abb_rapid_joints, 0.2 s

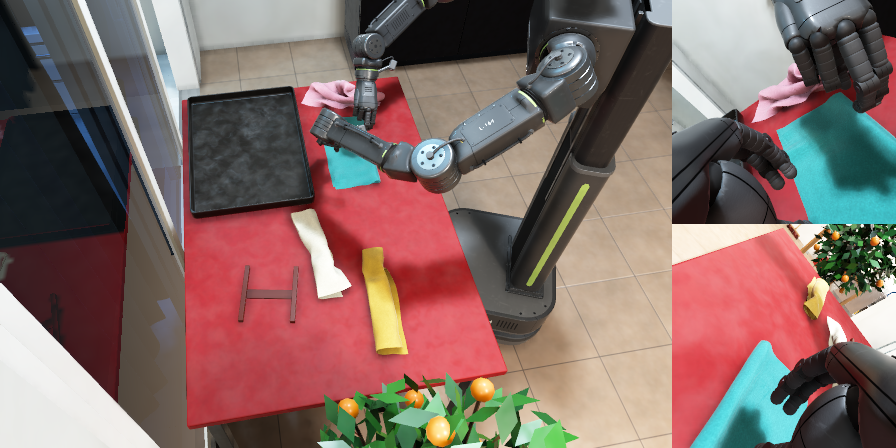R joints 69 20 -95 76 108 -46 -71, 498 38 90, 13 9 -99, -32 95 5, 31, tips 13 18 105, 20 61 105, 5 61 105, -8 34 55, -18 33 50. L joints 55 37 -67 70 99 -55 -46, 563 137 92, -12 -12 -99, -43 90 -6, 33, tips 13 -17 104, 20 -62 105, 6 -62 105, -9 -34 56, -18 -34 49. Torso joints 760. Base. Camera 330 1171 1161, 13 -58 -81, -97 -23 1
T_ROB_R: MoveAbsJ [69.2,20.3,-94.9,75.9,108.2,-46.1,-71.2], vmax, fine, tool0;
T_ROB_R: g_MoveTo 30.8;
T_ROB_R: Set_thumb [12.8,17.8,104.8];
T_ROB_R: Set_index [19.8,61.1,105.5];
T_ROB_R: Set_middle [5.4,61.3,105.0];
T_ROB_R: Set_ring [-8.3,33.7,55.1];
T_ROB_R: Set_little [-17.9,32.7,49.9];
T_ROB_L: MoveAbsJ [54.6,36.6,-66.9,70.5,98.6,-54.9,-45.7], vmax, fine, tool0;
T_ROB_L: g_MoveTo 32.7;
T_ROB_L: Set_thumb [12.6,-17.0,104.5];
T_ROB_L: Set_index [20.2,-62.2,105.0];
T_ROB_L: Set_middle [5.5,-62.4,105.0];
T_ROB_L: Set_ring [-8.7,-34.1,55.5];
T_ROB_L: Set_little [-18.3,-33.7,49.3];
Set_torso [760.2];
Set_base [0.0,0.0,0.0];

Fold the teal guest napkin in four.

T_ROB_R: MoveAbsJ [68.4,17.5,-96.1,73.3,106.8,-46.6,-71.4], vmax, fine, tool0;
T_ROB_R: g_MoveTo 44.1;
T_ROB_R: Set_thumb [12.9,11.4,104.7];
T_ROB_R: Set_index [19.7,67.9,105.4];
T_ROB_R: Set_middle [5.4,68.6,104.9];
T_ROB_R: Set_ring [-8.4,34.3,54.8];
T_ROB_R: Set_little [-17.7,32.8,50.0];
T_ROB_L: MoveAbsJ [54.8,33.0,-68.6,67.7,94.9,-52.0,-41.9], vmax, fine, tool0;
T_ROB_L: g_MoveTo 45.2;
T_ROB_L: Set_thumb [12.6,-10.2,104.3];
T_ROB_L: Set_index [20.2,-68.4,104.8];
T_ROB_L: Set_middle [5.5,-68.1,104.9];
T_ROB_L: Set_little [-17.7,-33.7,48.6];
